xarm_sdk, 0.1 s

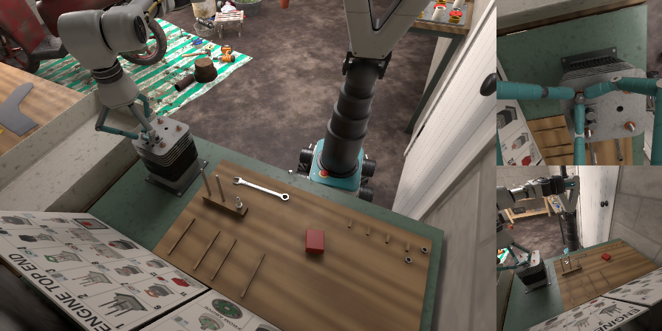R 524 -535 148, 0 0 -100, -62 78 0, 15, tips 0 -14 167, 12 7 167, -12 7 168. Base. Camera 905 -74 662, -57 -25 -78, -32 94 -7
arm.set_servo_cartesian([524.2, -534.9, 148.1, 179.8, 0.0, -141.6])
arm.set_gripper_position(74)
arm.move_thumb(0.0, -14.0, 167.4)
arm.move_index(12.0, 6.7, 167.2)
arm.move_middle(-12.2, 7.3, 167.6)
base.move(0.0, 0.0, 0.0)

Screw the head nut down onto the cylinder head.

arm.set_servo_cartesian([523.9, -534.7, 147.5, 179.7, 0.0, -145.6])
arm.set_gripper_position(32)
arm.move_thumb(0.0, -9.0, 167.4)
arm.move_index(8.8, 5.1, 167.1)
arm.move_middle(-8.9, 4.7, 167.5)
base.move(0.1, -0.1, 0.0)
